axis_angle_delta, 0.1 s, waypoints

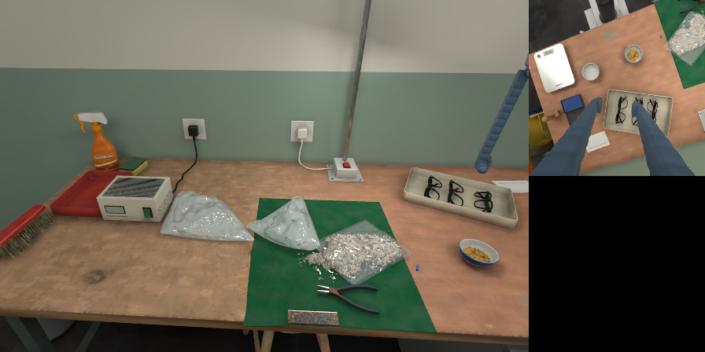R 841 -135 162, -4 -7 -100, 43 90 -8, 100. Camera 65 495 577, 86 5 -51, 6 -100 0

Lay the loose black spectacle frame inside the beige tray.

done
